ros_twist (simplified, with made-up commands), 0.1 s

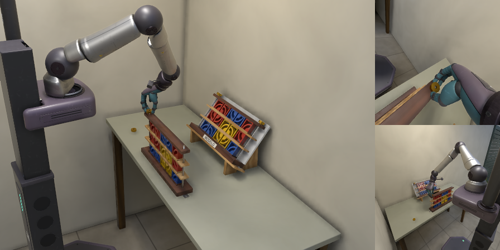R 454 71 226, 0 -1 -100, -31 95 -1, 21, tips 15 27 124, 24 64 126, 6 63 125, -10 41 57, -22 41 52. Base. Camera -317 -1326 960, 51 73 -45, 83 -56 4

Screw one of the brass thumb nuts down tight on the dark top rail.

twist: {linear: {x: 0.000, y: -0.003, z: 0.003}, angular: {x: 0.00, y: 0.03, z: -2.00}}
gripper: {position: 0.006}
thumb: {thumb_x: 0.000, thumb_y: 0.012, thumb_z: -0.001}
index: {index_x: 0.000, index_y: 0.000, index_z: 0.000}
middle: {middle_x: 0.000, middle_y: 0.000, middle_z: 0.000}
ring: {ring_x: -0.003, ring_y: 0.012, ring_z: -0.006}
little: {little_x: 0.000, little_y: 0.000, little_z: 0.000}
cmd_vel: {linear: {x: 0.000, y: 0.000}, angular: {z: 0.00}}
